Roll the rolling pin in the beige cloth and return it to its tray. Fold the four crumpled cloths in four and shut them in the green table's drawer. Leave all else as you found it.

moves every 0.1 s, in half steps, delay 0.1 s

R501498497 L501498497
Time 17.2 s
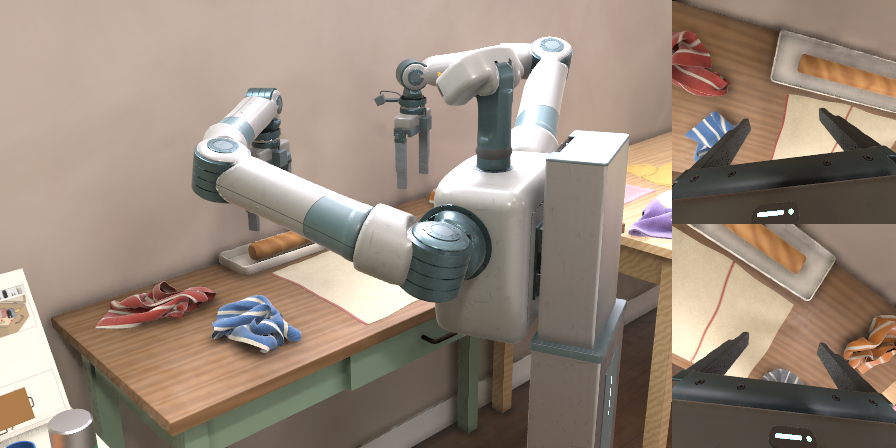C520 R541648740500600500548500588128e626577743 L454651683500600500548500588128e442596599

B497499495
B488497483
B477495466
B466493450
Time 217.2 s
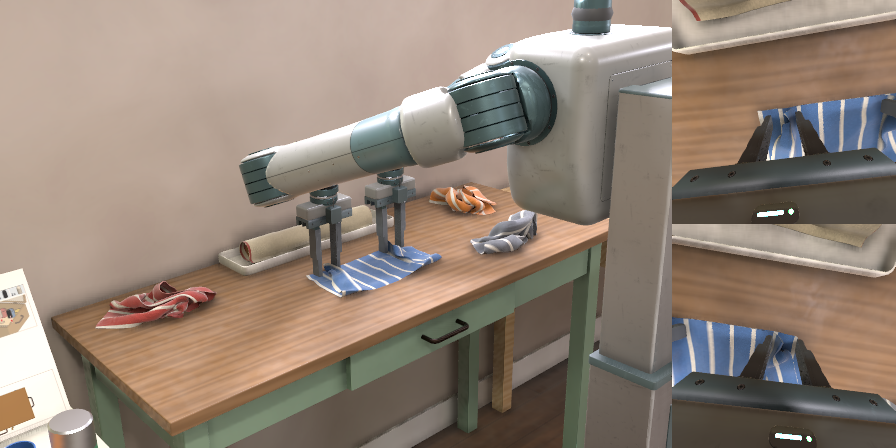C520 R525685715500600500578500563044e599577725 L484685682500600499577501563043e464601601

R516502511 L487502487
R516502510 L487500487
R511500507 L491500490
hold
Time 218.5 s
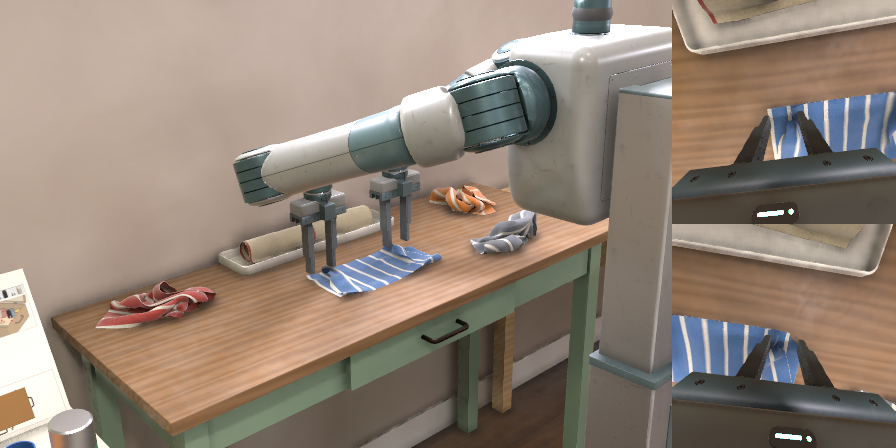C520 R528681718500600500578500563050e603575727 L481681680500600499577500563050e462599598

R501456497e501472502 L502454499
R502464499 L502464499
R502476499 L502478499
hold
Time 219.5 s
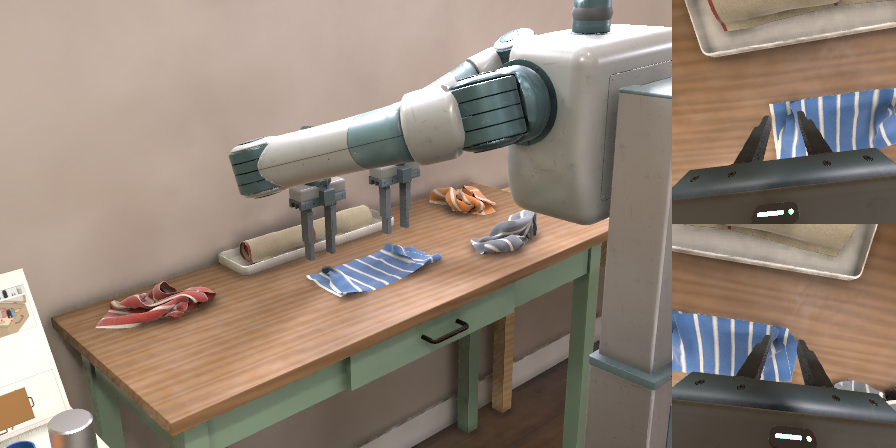C520 R528673718500600500578500563050e604569728 L482673680500600499577500563050e461595598

R496482482 L489472461508524510500
R494478477500500500503 L488464449509532514500
R493476471 L489460440509536516500e467470439
R492478469500500500504 L491460440510538518500e469470438
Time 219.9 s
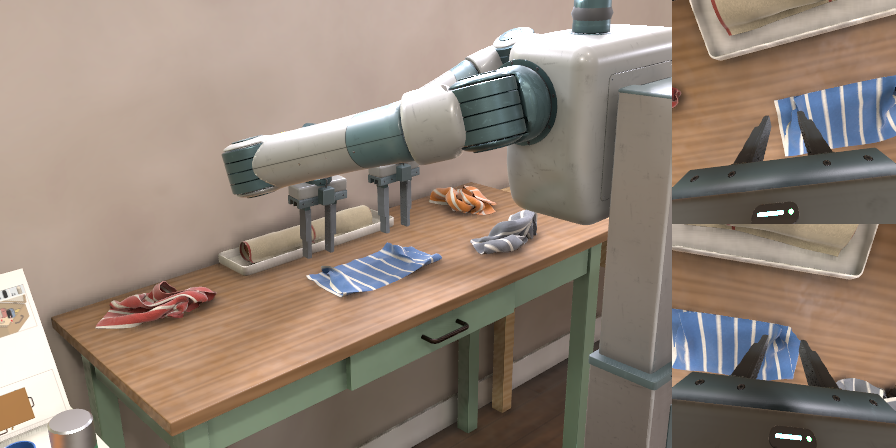C520 R527671716500600500578500563058e604568728 L480670675495600503584502555050e457593592

R492480469 L491462440509540516500e471468436
R491482471501500502503 L493462441509540516500
R491484471 L494464443509540516500
R491486471500500500503 L496468444510540518500
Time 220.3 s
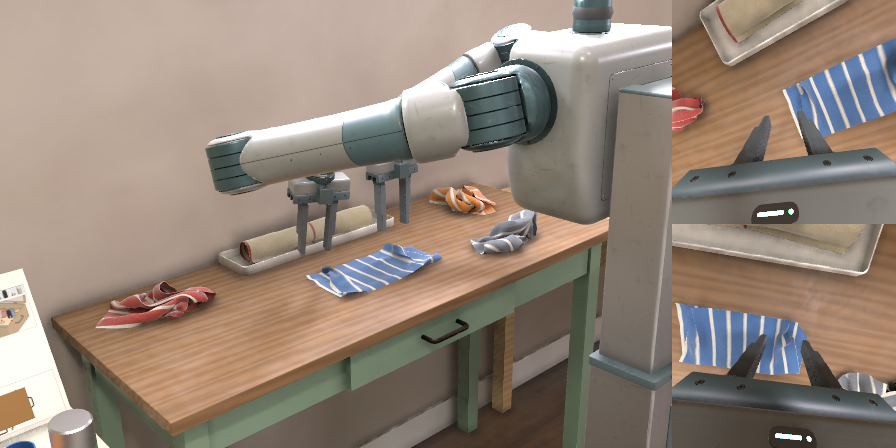C520 R526668711500600500578500563065e602566727 L478664666487599511593508536050e452587581

R491488471500500500500 L499470446510540518500
R491490471 L501474445510540518500
R489494472 L502478447512538517500
R489496472 L504482448512538517496
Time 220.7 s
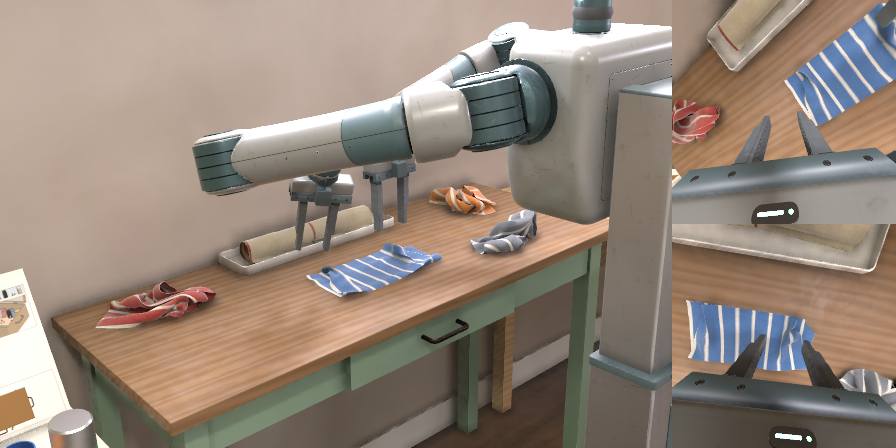C520 R524666707500600500578500563068e600565726 L478659657481596520598516515050e449584570

R488498470 L507486449513536519500
R488500470500500500503 L508488453513536521497
R486502471 L510488453516536522500
R487504473 L512486454516534524497
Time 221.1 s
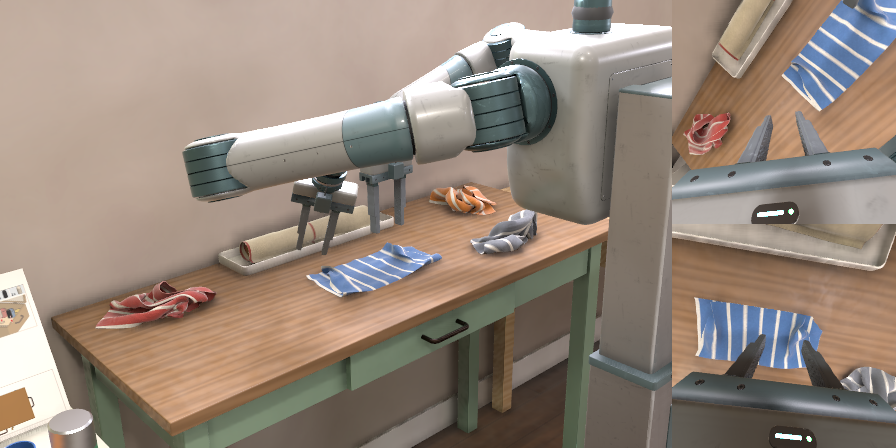C520 R521666702500600500578500563071e597565725 L478657649476592531596526496044e448583557

R486506471 L516488453516534524500
R488508470 L517488455516534524497
R488510470e474506485 L519488456516534522500
R488512470 L520490458516532522497
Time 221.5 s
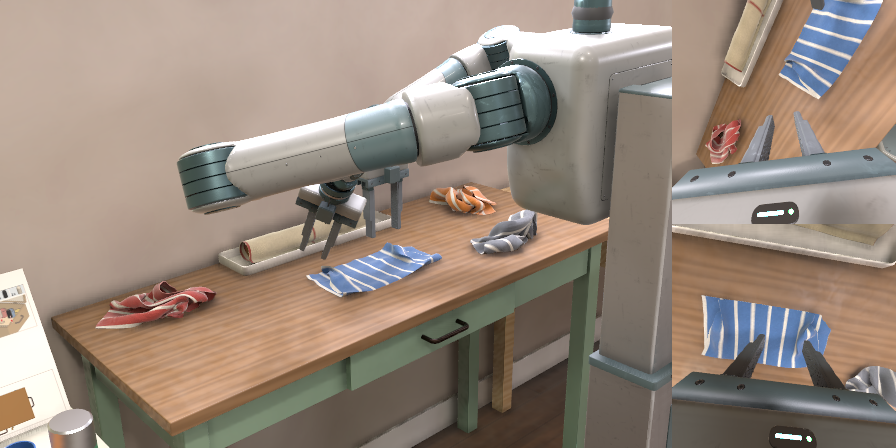C520 R519667698500600500578500563071e593566723 L480655641472585545590540481038e448584545

R486514471 L515492470511524515500e507498443
R487514473 Le503494470
R491512480 L505496496503506503500
hold
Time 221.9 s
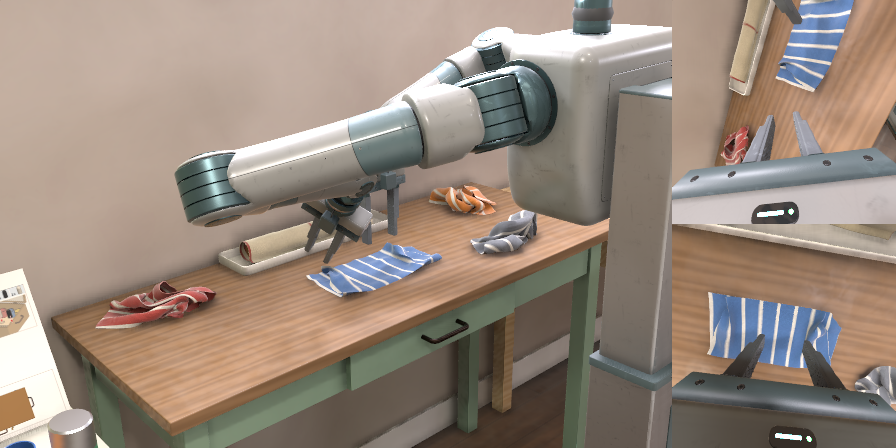C520 R516669693500600500578500563071e589567720 L482654636471579554582550471035e449584535

hold
hold
R503496497
hold
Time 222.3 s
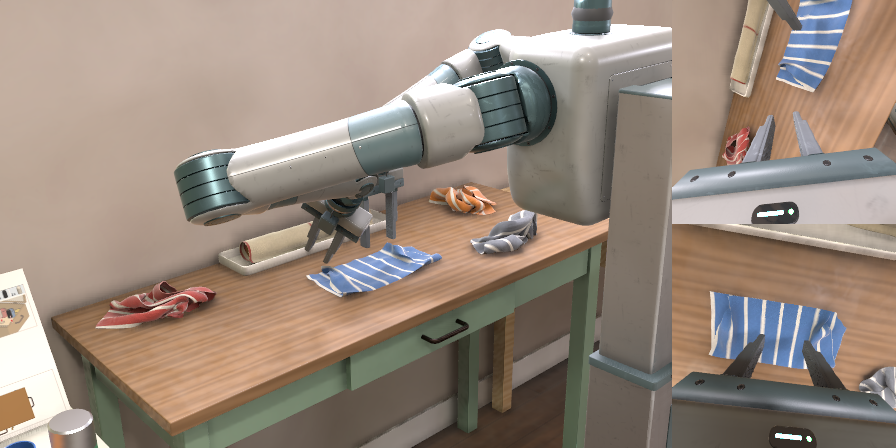C520 R516671692500600500578500563071e588568720 L482654636471578555581550471035e449584534

hold
hold
R504498501 L504498501
hold
hold
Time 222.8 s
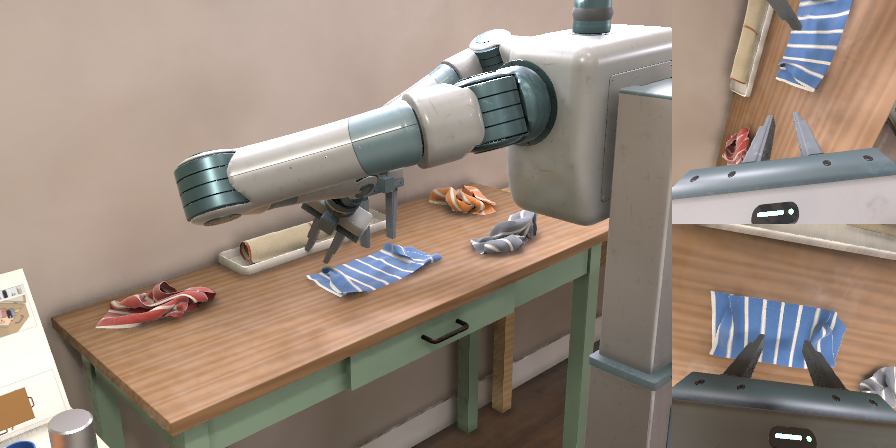C520 R516670691500600500578500563071e588568720 L482654636471578555581550471035e449584534

R501504496
R498512488
R496524480
R493532477
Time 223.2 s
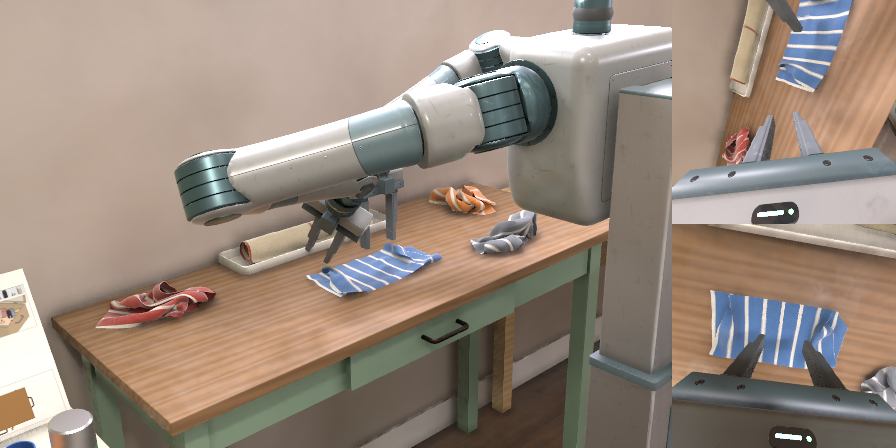C520 R515672691500600500578500563071e588568719 L482654636471578555581550471035e449584534

R494538481
R498542488
R502544493
R503544497
